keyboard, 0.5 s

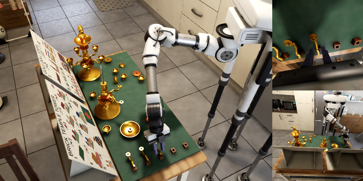R 98 1006 606, 13 95 -29, 90 0 43, 27. Base. Camera 1058, -1 71 71, 100 1 0

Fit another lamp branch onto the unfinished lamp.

> f6 x27
